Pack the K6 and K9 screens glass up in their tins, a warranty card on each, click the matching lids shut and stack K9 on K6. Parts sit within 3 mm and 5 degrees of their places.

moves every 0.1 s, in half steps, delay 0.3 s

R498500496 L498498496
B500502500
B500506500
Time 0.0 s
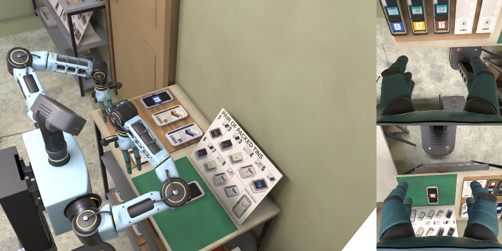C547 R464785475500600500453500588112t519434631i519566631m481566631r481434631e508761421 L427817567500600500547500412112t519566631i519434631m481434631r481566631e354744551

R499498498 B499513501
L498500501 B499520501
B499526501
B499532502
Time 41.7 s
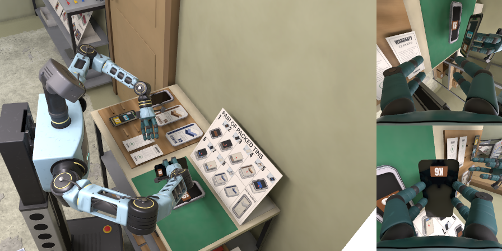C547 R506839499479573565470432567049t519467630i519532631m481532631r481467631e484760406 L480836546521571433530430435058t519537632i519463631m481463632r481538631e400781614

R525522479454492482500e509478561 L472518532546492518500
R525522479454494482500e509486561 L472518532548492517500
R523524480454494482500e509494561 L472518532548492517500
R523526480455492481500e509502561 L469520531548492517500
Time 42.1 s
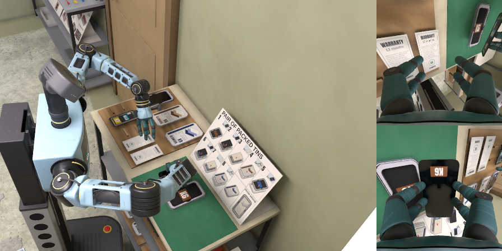C547 R511843495485589543461455580049t519467630i519532631m481532631r481467631e486755415 L475839552515588454540452422058t519537632i519463631m481463632r481538631e401780614

R523532483456492483500e509512561 L470524528546492518500
R521542484459492484500e509524559 L471532527544494517500
R517552486468494488500e512538551 L478542521535494515500
R510560490477496492500e511550533 L483554514525496512500
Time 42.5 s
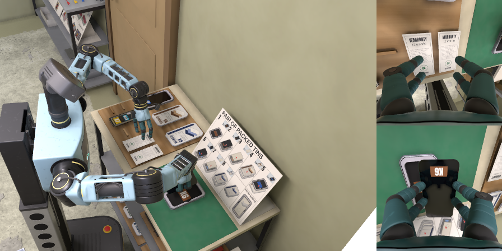C547 R515847492493598519454480587049t519467630i519532631m481532631r481467631e487754425 L471843558508597479547478415058t519537632i519463631m481463632r481538631e405782614

R503554494e510548518 L488550507515498507500
R496536497e507534508
R496516497499500498500e504518503 L495514498
L496504497
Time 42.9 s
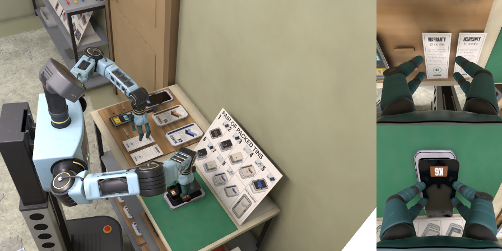C547 R519856489499600501451499587049t519467630i519532631m481532631r481467631e489761431 L467850562501600498551498414058t519537632i519463631m481463632r481538631e410786613

hold
hold
hold
hold
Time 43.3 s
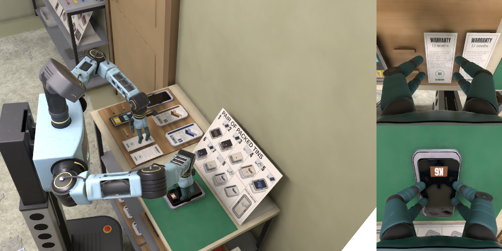C547 R519859489500600499451500587049t519467630i519532631m481532631r481467631e489763431 L467853562500600500551500414058t519537632i519463631m481463632r481538631e410786612

hold
L498498496
hold
hold
L499498498
hold
L499498498
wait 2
R502508495 L501518497
R504516491e503522494 L504536498
R504522491e504530491 L504548498499500498500
R501520493502502499500e504528491 L503544496
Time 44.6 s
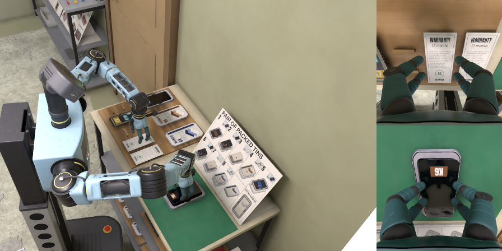C547 R519859489500600500451500587049t519467630i519532631m481532631r481467631e489763431 L467853562500600500551500414058t519537632i519463631m481463632r481538631e411786612

R500514496 L499528498
L496514497
hold
R499502498500500500500
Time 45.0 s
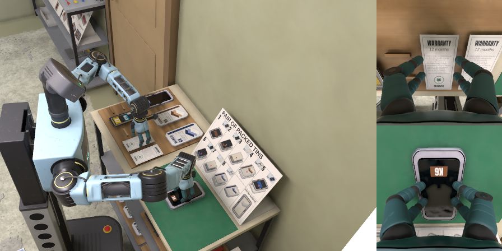C547 R519862488500600500451500587049t519467630i519532631m481532631r481467631e490767430 L468860562500600500551500414058t519537632i519463631m481463632r481538631e412789612

Lt500500499m500499499
L499502498
Rt500514498i500479495m500479495r500521495 Lt500490500i500510500m500505500r500489500
Rt500508499i500488498m500488498r500512498 Lt500495500
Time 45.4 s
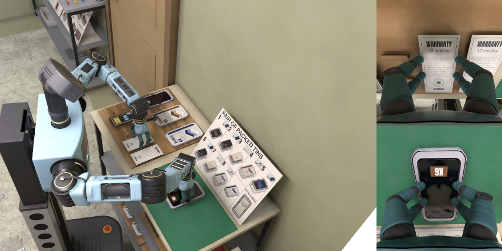C547 R519863488500600500451500587049t519467630i519532631m481533631r481467631e490767430 L467861562500600500551500414058t519537631i519463631m481463631r481538631e412789612

Rt500501501i500498500m500498500r500502500 Lt500495500i500505500r500495500
Rt500498501i500502500m500502500r500498500 Lt500495500i500505500m500505500r500495500
Li500501500m500505500r500499500
Ri500503500m500503500 Lt500500501r500499500
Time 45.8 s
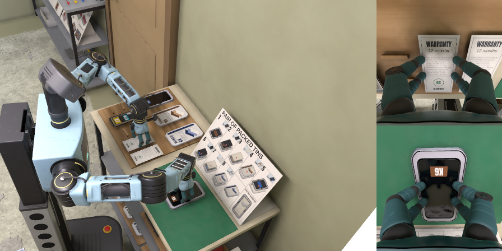C547 R519862488500600500451500587049t519467631i519532631m481533631r481467631e490767430 L467861562500600500551500414049t519532631i519467631m481466631r481531631e412789612

Rt500498500m500502500 Lt500499500m500501500
Rt500497500i500504500m500501500 Lt500496499i500506499m500506499r500494499
Lt500492498i500512498m500511498r500489498
hold
R499500498i500505500 L499490503r500489498
R499498498t500496500 L501464511
R497480499 L507448537
R495452503i500506501 L513448570
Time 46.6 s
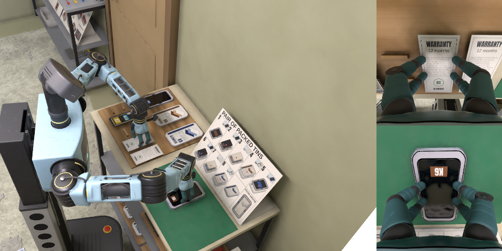C547 R519862488500600500451500587050t519467631i519533631m481535631r481465631e490767430 L467861562500600500551500414048t519531631i519467631m481467631r481531631e412789612

R479434520t500497501 L522464602
R455434547t500501500i500499500 L525482621
R432450576500498500500t500502500 L528492631
R418470593i500497500 L529496632
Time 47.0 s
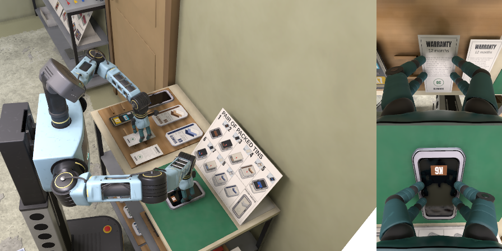C547 R519858488500600500451500587057t519463631i519537631m481535631r481465631e489763429 L469854569500600500551499414048t519531631i519467631m481467631r481531631e407784613

R412488601i500498500 L529498632
R408496603 L528498631
R408500603501498502500 L528498631
R406500604 L528496631
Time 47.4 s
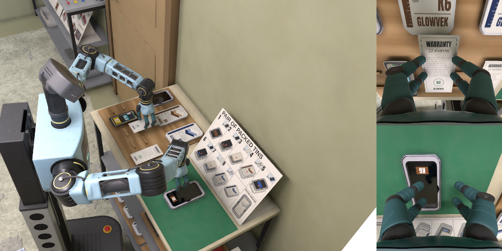C547 R509851500500600500451500587055t519465631i519536631m481535631r481465631e488759437 L474853590500600499551499414048t519531631i519467631m481467631r481531631e402781614

R408500603 L528496631
R407500601500498500500 L528498631504500500500e537504496
R410500597 L527500624e549508494
R414500593 L526502618
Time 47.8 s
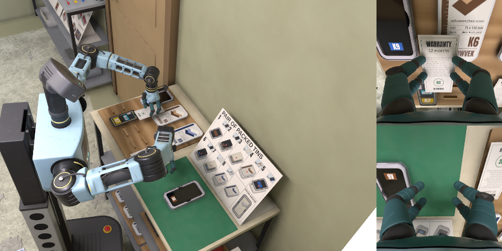C547 R494851518500600500450500587054t519465631i519535631m481535631r481465631e485761452 L479852612500600499551499414048t519531631i519467631m481467631r481531631e404782614

R427506579503498501500 L521512596
R442516561e472542557 L515526569
R461518542e481538536 L509530541
R479514520e490528519
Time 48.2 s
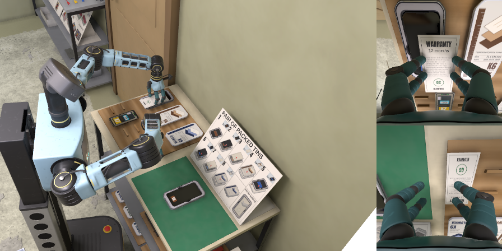C547 R482851532500600499449501586054t519465631i519535631m481535631r481465631e480762463 L483853630500600499551499414048t519531631i519467631m481467631r481531631e410783613

Re496516509
hold
hold
L499498498
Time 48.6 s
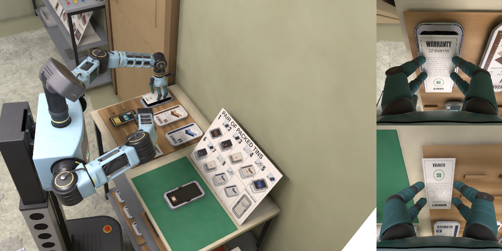C547 R474854541500600499449500586054t519465631i519535631m481535631r481465631e476768471 L485857640500600500551500414048t519531631i519467631m481467631r481531631e415785611

hold
hold
hold
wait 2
R499516494t500498500i500502500m500502500r500497500e503522501 L500506496
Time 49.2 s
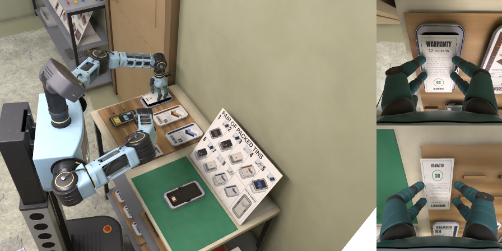C547 R474854541500600500449500586054t519465631i519535631m481535631r481465631e476768470 L485857640500600500551500414048t519531631i519467631m481467631r481531631e415786611

R500534491499500498500e504536498 L500516496
R500544491m500502500r500498500e504544498 L500520496
R498540492e501544497 L500518496
R497526495 L498510496499500498500
R498512496 L498504496
hold
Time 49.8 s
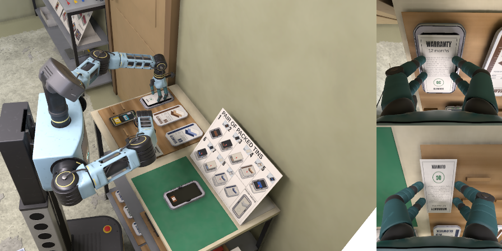C547 R474859540500600499449501586057t519463631i519536631m481536631r481463631e477774470 L485860640500600500551500414048t519531631i519467631m481467631r481531631e416787611

hold
hold
Rt500505500i500495500m500495500r500505500 Li500511498
Lt500495499i500508499m500508499r500492499
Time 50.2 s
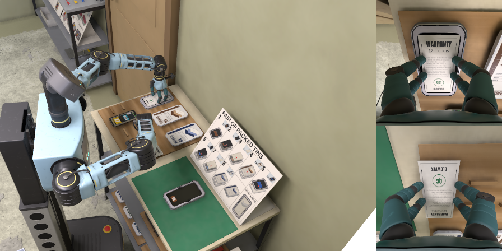C547 R474861540500600500449500586058t519463631i519537631m481537631r481463631e477776470 L485861640500600500551500414048t519531631i519467631m481467631r481531631e416787611

Rt500505500 Lt500499500i500503500m500503500r500498500
Rt500505500i500495500m500495500r500505500 Lt500503500i500499500m500499500r500503500
Rt500505500i500495500m500495500r500505500
Rt500501500i500495500m500495500r500505500 Lt500503500i500498500r500503500
Ri500495500m500495500r500499500 Lt500503500m500499500
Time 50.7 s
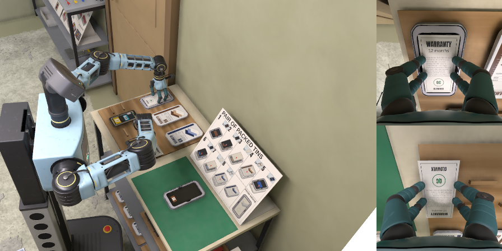C547 R474861540500600500449500586051t519467631i519534631m481534631r481467631e477776470 L485861640501600500551500414048t519531631i519467631m481467631r481531631e416787611

Rt500499500i500495500m500495500r500499500 Lt500503500
Rt500502500i500497500m500497500r500503500 Li500498500
Rt500506499i500493499m500493499r500509499 Lt500503500
R502498495t500509499i500490498m500490498r500513498 Li500497500
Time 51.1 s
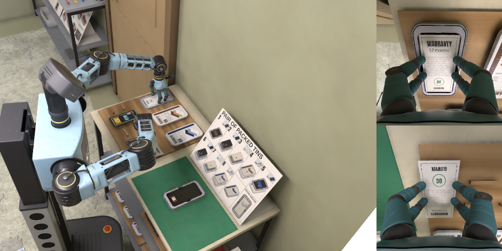C547 R474861540500600500449500586048t519467631i519531631m481531631r481467631e477776470 L485861640501600500551500414050t519533631i519467631m481466631r481534631e416787611

R506476490r500512498 L498496496
R514452479 L498488496i500496500
R536446453 L501462493
R560456426 L505438484
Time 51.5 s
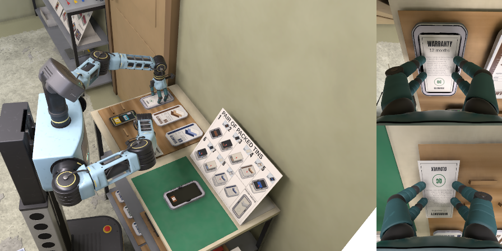C547 R474860540500600500449500586048t519468631i519532631m481532631r481468631e478775469 L485861640501600500551500414050t519534631i519467631m481466631r481534631e416787611

R578476405500502500500 L519430455t500499500i500500501
R586488396 L536438423i500501500
R589496392 L548462396499500503500i500502500
R589500392500502500500 L555480383
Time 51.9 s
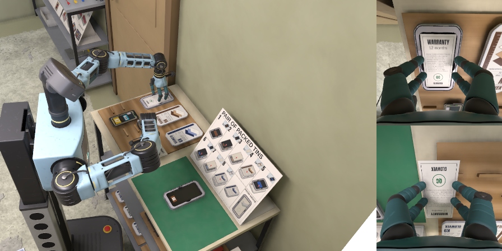C547 R483853531501600500449500586048t519468631i519532631m481532631r481468631e483769459 L486853638501600500551500414056t519536631i519464631m481466631r481534631e415784612

R589500392 L556494385
R589500392500502500500 L551500392
R589498392 L541510412
R585500394498502501500 L528518434
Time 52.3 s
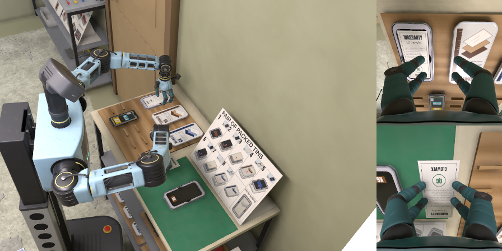C547 R497853514500600501450500587048t519468631i519532631m481532631r481468631e489767443 L495849621500600500551500414053t519535631i519465631m481466631r481534631e419785610

R580504401 L516518459
R572514410
R555530433
R533540457
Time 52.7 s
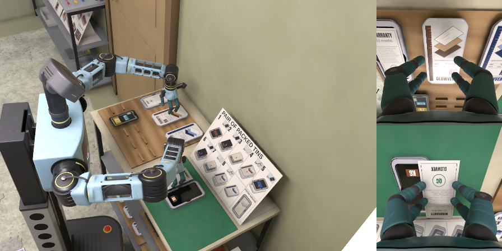C547 R512853497500600501451499587048t519468631i519532631m481532631r481468631e490767429 L501851609499600500551500414053t519535631i519466631m481466631r481534631e425787608

R515536478
hold
hold
hold
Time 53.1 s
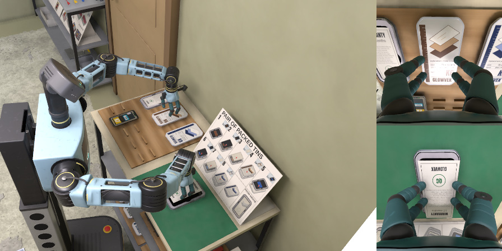C547 R519858488500600500451500587048t519468631i519532631m481532631r481468631e490771425 L501852608499600500551500414053t519535631i519466631m481466631r481534631e425787608

hold
hold
hold
hold
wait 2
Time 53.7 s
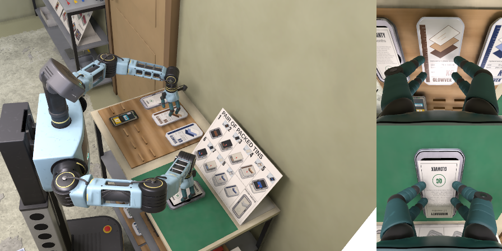C547 R520859488500600500451500587048t519468631i519532631m481532631r481468631e490771425 L501852608500600500551500414053t519535631i519466631m481466631r481534631e425787608

R499506498502502499500 L498504496t500505500i500495500m500495500r500505500
R497512499 L498510496t500516500i500484500m500484500r500516500
R497516499 L500516496t500515500i500485500
R497516499 L500518496
L500518496
L498518496
L499516498
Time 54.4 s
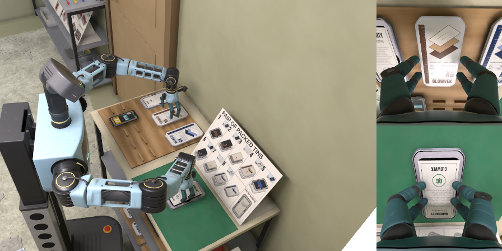C547 R519862488500600500452500588048t519468631i519532631m481532631r481468631e490772425 L502854608499600500551500414081t519549631i519452631m481452631r481548631e426788608

L499514498
L499514498
L498512496
L498510496
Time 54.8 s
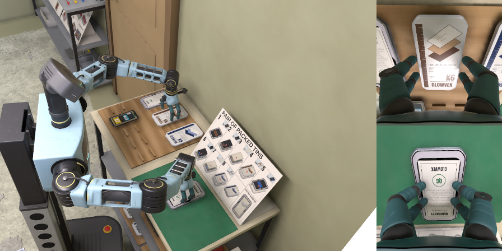C547 R519862488500600500452500588048t519468631i519532631m481532631r481468631e490773425 L502857608499600500551500414083t519550631i519451631m481451631r481550631e426789607

L498508496
hold
hold
R499500498
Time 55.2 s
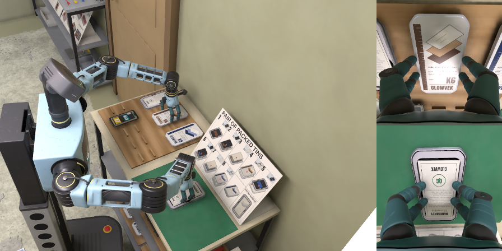C547 R519862488500600500452500588048t519468631i519532631m481532631r481468631e490773425 L502859608499600500551500414084t519550631i519450631m481451631r481550631e426790607

L497502499m500499500
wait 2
Rt500507499i500490498m500490498r500510498 Lt500495500i500505500m500505500r500495500
Rt500503499i500495499m500495499r500505499
Rt500499500i500501500m500501500r500500499 Lt500494500i500505500m500505500
Rt500498500i500502500m500502500r500498500 Lt500494500i500506500m500506500r500495500
Ri500503500m500503500 Lt500494500i500506500m500506500r500494500
Rt500498500 Li500506500m500506500
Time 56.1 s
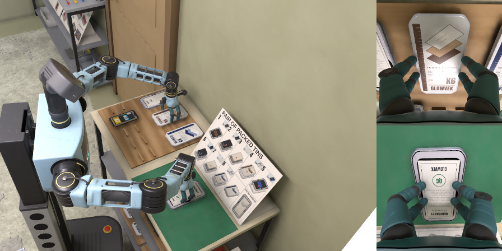C547 R519862488500600501452500588048t519468631i519532631m481532631r481468631e490773425 L502859608500600500551500414079t519547631i519452631m481452631r481548631e426790607

Rm500501500 Lt500498500i500503500m500503500r500498500
Lt500495500i500507500m500508500r500493500
Rt500498500 Lt500491500i500513500m500513500r500488500
Ri500503500 Lt500489500i500515500m500516500r500486500
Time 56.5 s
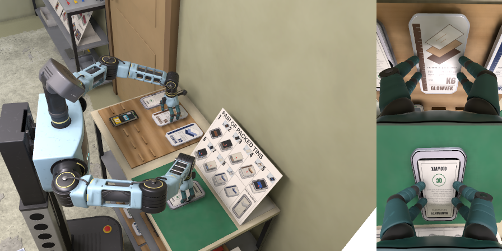C547 R519862488500600501452500588050t519467631i519533631m481534631r481466631e490773425 L502859608500600500551500414072t519544631i519456631m481456631r481544631e426790607

R499498498 L496486493
R499494498t500498500 L491460484
R499478494 L479444457
R499450487t500498500i500503500 L459448422502502499500
R503434460i500501500 L445466391
R511434424t500501500i500499500e487456434 L435482374500502500500
R516448391 L434494367e482492508
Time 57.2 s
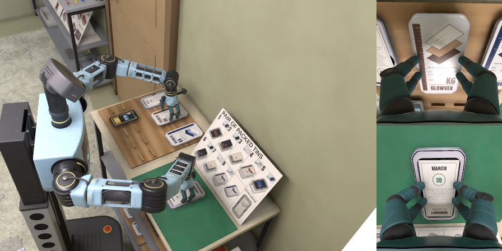C547 R520861488500600500452500587053t519465631i519535631m481534631r481466631e490771424 L500854604500600500551500414072t519543631i519456631m481456631r481543631e423788609

R520462370 L435498365498502501500e490500503
R521472363 L447500362498502501500e513504495
R522476360 L468500358e539518483
R519478364498498501500 L495500357498502501500
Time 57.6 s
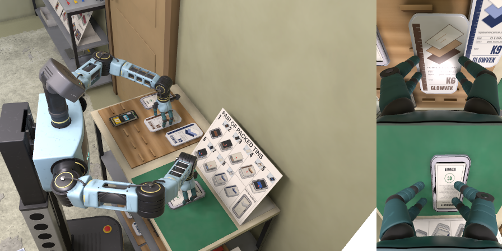C547 R521851476501600501452500587053t519466631i519535631m481534631r481466631e487765411 L490851585501600501550501413072t519543631i519456631m481456631r481543631e418786611

R518480371 L523498359
R516484384 L545498361
R513486404 L556498365
R510490431 L558498365
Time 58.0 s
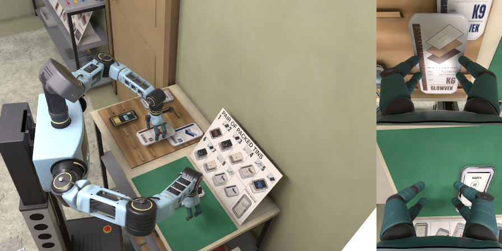C547 R525847454501600501451499587052t519466631i519534631m481534631r481466631e480763395 L486851562501600501549500413072t519543631i519456631m481456631r481543631e427790607

R503492460 L559500367
R500496484498500501500 L558500372
L556498378
L550498391
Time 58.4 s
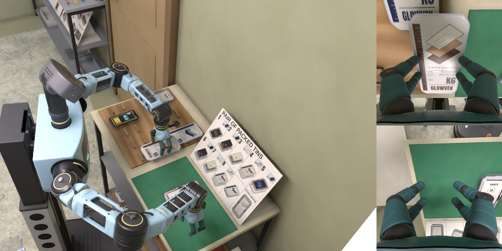C547 R528845439500600501451499587052t519466631i519534631m481534631r481466631e475764388 L495851540500600501549501413072t519543631i519456631m481456631r481543631e444794593

L541498409
L528498434
L517498464
hold
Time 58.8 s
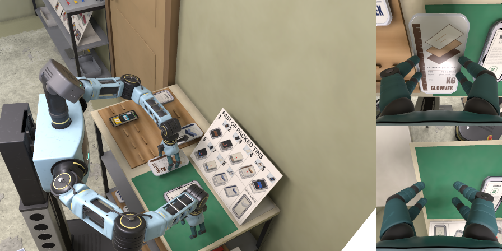C547 R528844438500600500451500587052t519466631i519534631m481534631r481466631e475764388 L504851522499600501549501413072t519543631i519456631m481456631r481543631e454796581

hold
hold
hold
hold
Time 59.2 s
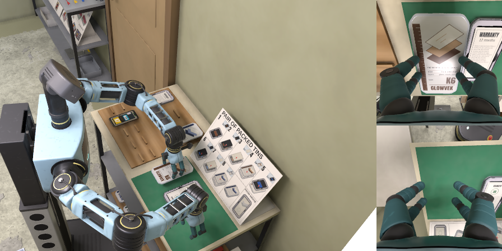C547 R528844438500600500451500587052t519466631i519534631m481534631r481466631e475764388 L508851514500600501549500413072t519543631i519456631m481456631r481543631e459796573

hold
L497500504
R496496502 L496500505
hold
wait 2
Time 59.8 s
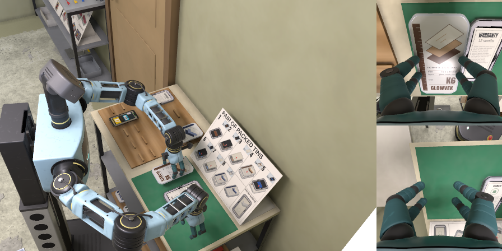C547 R528844438500600500451500587052t519466631i519534631m481534631r481466631e475764388 L508851514500600500549500413072t519543631i519456631m481456631r481543631e458796573

hold
Lt500484499i500524498m500524498r500478498
Lt500478497i500533495m500533494r500469495
Lt500477497m500534494r500468495
Li500534494
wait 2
L513500474
L531502444
R498500501 L549502411500502500500
L559506392
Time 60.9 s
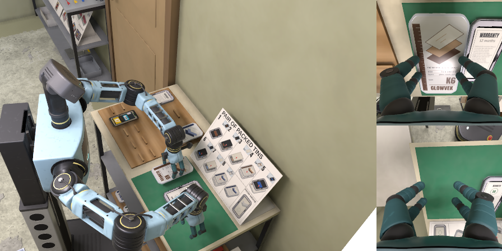C547 R528844438500600500451500587052t519466631i519534631m481534631r481466631e475764388 L508852514500600500549500413072t519543631i519456631m481456631r481543631e459796572

L558512390
L552520403
L534530433
L518538463
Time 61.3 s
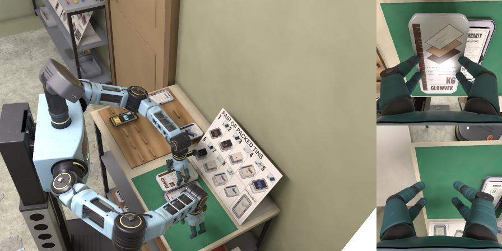C547 R528844438500600500451500587052t519466631i519534631m481534631r481466631e475764388 L516853501499600501548501413072t519543631i519456631m481456631r481543631e464794553

L506530485
L501518497
hold
hold
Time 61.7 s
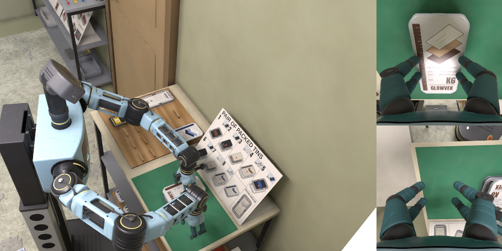C547 R528844438500600500451500587052t519466631i519534631m481534631r481466631e475764388 L522858490499600501548501412072t519543631i519456631m481456631r481543631e465794540

hold
hold
L496502502
L496506502498500501500
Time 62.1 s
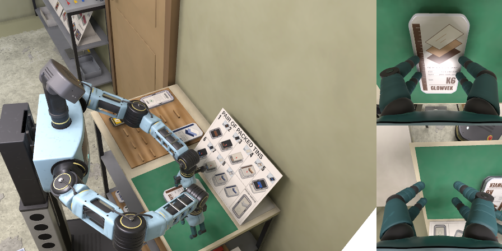C547 R528844438500600500451500587052t519466631i519534631m481534631r481466631e475764388 L522859489500600500548500412072t519543631i519456631m481456631r481543631e465794539

L496508502
L496510500
L496510500
L496512502
L496514502
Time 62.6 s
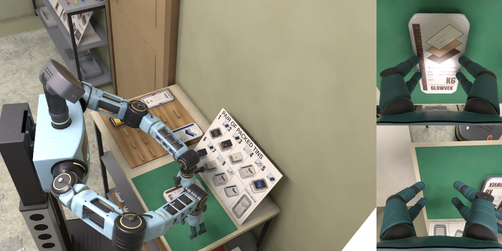C547 R528844438500600500451500587052t519466631i519534631m481534631r481466631e475764388 L522860489500600500548500412072t519543631i519456631m481456631r481543631e464795539

L496518502
L496522502
L496526502
hold
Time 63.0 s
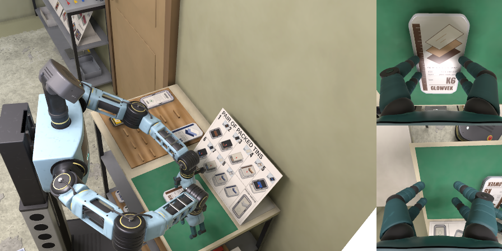C547 R527844438500600500451500587052t519466631i519534631m481534631r481466631e475764388 L522861489500600500548500412072t519543631i519456631m481456631r481543631e464795538

hold
hold
L496512502
L496500502
